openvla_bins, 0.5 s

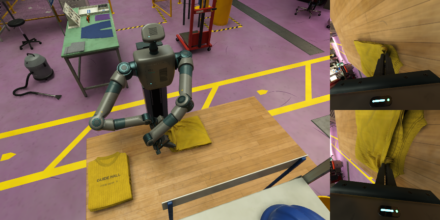R 34 146 1473, 66 31 69, -68 64 36, 4. L 66 276 1357, 66 30 69, -67 64 37, 4. Base. Camera 1248, -4 -66 -75

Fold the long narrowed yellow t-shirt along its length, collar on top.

128 128 128 128 129 128 10 128 128 128 128 128 128 10 128 128 128
